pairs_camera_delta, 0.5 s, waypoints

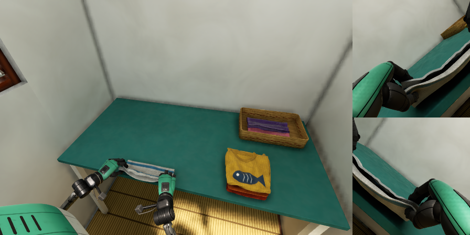R -56 310 875, 3 23 97, -3 -97 23, 4, tips 16 41 122, 21 60 126, 4 60 125, -13 54 122, -27 56 109. L -275 271 937, 39 27 88, -43 90 -8, 6, tips 17 -38 123, 21 -60 125, 4 -59 125, -13 -54 122, -28 -57 109. Base. Camera 1651, -4 -78 -62

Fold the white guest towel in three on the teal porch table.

R: position x=+2 y=-22 z=-9 rotation rx=-11.2 ry=+0.1 rz=+0.0 grip=-4 thumb thumb_x=+1 thumb_y=+16 thumb_z=-7 index index_x=-1 index_y=-13 index_z=-5 middle middle_x=+0 middle_y=-5 middle_z=-2 ring ring_x=+0 ring_y=+0 ring_z=+0 | L: position x=+2 y=-24 z=-9 rotation rx=-9.1 ry=-3.7 rz=+5.1 grip=-6 thumb thumb_x=+0 thumb_y=-7 thumb_z=-2 index index_x=-1 index_y=+6 index_z=-1 middle middle_x=+0 middle_y=+3 middle_z=-1 ring ring_x=+0 ring_y=+1 ring_z=-1 little little_x=+0 little_y=+2 little_z=+0
